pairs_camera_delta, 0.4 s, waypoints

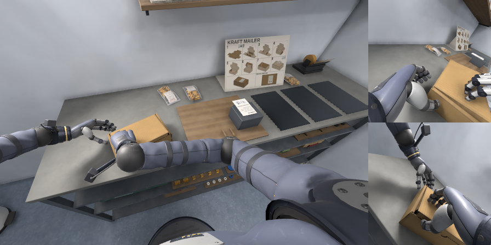R -235 106 567, -15 46 88, -57 -76 30, 53, tips 15 14 124, 21 81 125, 4 83 125, -13 78 122, -28 79 109. L -333 53 642, 81 45 37, -14 76 -64, 63, tips 15 -8 125, 21 -86 125, 4 -85 125, -12 -86 122, -28 -88 109. Base. Head -16 50. Camera 1421, 0 -64 -77

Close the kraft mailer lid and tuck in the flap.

R: position x=+1 y=+15 z=+11 rotation rx=-1.3 ry=+0.9 rz=-0.6 grip=+2 thumb thumb_x=+0 thumb_y=-3 thumb_z=+1 index index_x=-1 index_y=+2 index_z=+0 middle middle_x=+0 middle_y=-1 middle_z=+0 ring ring_x=+0 ring_y=+6 ring_z=+0 little little_x=+0 little_y=+7 little_z=+0 | L: position x=+0 y=+0 z=+0 rotation rx=+0.0 ry=+0.1 rz=+0.1 grip=-1 thumb thumb_x=+0 thumb_y=+0 thumb_z=+0 middle middle_x=+0 middle_y=+0 middle_z=+0 ring ring_x=+0 ring_y=+0 ring_z=+0 little little_x=+0 little_y=+1 little_z=+0 | base forward=+0 left=+0 turn_left=+0.0 | head pan=+0.1 tilt=+0.0
